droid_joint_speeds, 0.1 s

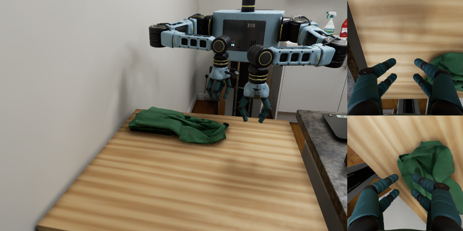R joints 87 26 -92 114 -94 88 -69, 369 -29 1000, 0 0 -100, 92 -39 0, 26, tips 19 -21 131, 19 21 131, -19 21 131, -19 -21 131. L joints 79 34 -80 88 -100 94 -27, 519 147 999, -1 1 -100, 18 -98 -1, 36, tips 18 26 132, 19 -26 131, -19 -26 131, -19 26 131. Torso joints 762. Base. Camera 1440 271 1425, -81 -39 -43, -43 90 -2

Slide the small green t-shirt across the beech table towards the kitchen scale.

[-0.07, -0.01, -0.08, 0.06, -0.10, -0.06, -0.13, 0.77, 0.000, 0.000, 0.000, 0.000, 0.000, 0.000, 0.000, 0.000, 0.000, 0.000, 0.000, 0.000, -0.03, -0.39, -0.07, -0.24, -0.05, -0.12, -0.52, 0.68, 0.000, 0.000, 0.000, 0.000, 0.000, 0.000, 0.000, 0.000, 0.000, 0.000, 0.000, 0.000, 0.000, 0.000, 0.000, 0.00]
